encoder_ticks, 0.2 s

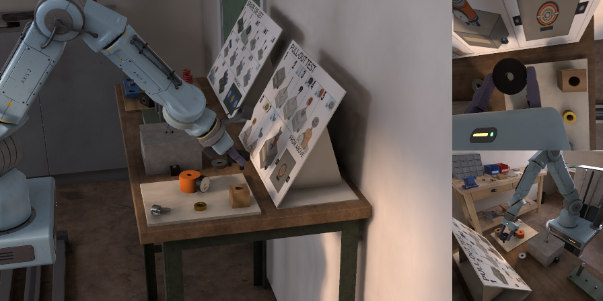R joints 33 30 24 114 -60 -1 -139, 623 -102 81, 65 5 -76, 7 -100 -1, 55. Torso joints 457. Camera 308 -1646 801, 16 90 -40, 98 -19 -2
2422,2386,2326,3350,1367,2032,472,55,457

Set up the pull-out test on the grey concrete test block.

2477,2320,2437,3362,1376,2154,481,45,457
